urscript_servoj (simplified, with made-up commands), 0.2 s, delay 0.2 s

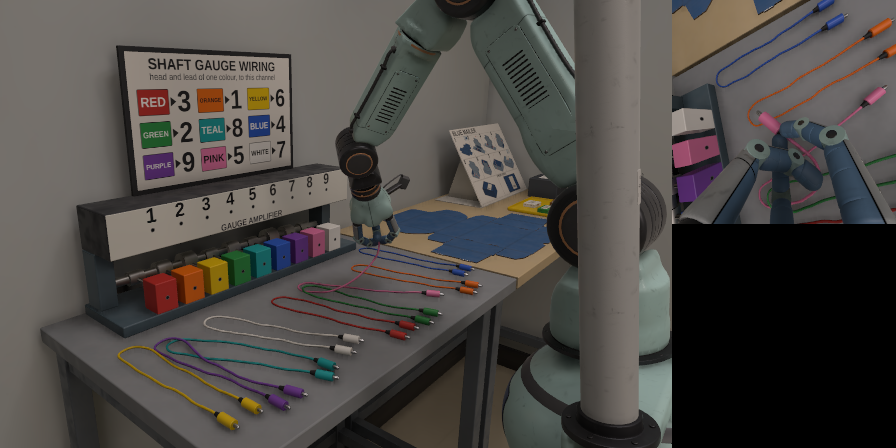R joints 3 20 117 -56 38 -86, 445 -156 952, 14 -52 -84, -60 63 -49, 13, tips 0 27 100, 8 -1 141, -9 -1 142. Torso joints 272. Base. Camera -174 737 1295, 62 -74 -27, -77 -64 1
servoj([0.0571, 0.3571, 2.0451, -0.9784, 0.6572, -1.5000])
rq_move(231)
set_thumb([0.000, 0.027, 0.100])
set_index([0.008, -0.001, 0.141])
set_middle([-0.009, -0.001, 0.142])
set_torso([0.272])
set_base([0.000, 0.000, 0.0000])

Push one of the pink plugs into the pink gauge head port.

servoj([0.0393, 0.4419, 2.0450, -1.3843, 0.6040, -1.6443])
rq_move(235)
set_index([-0.006, -0.003, 0.133])
set_middle([0.006, -0.002, 0.133])
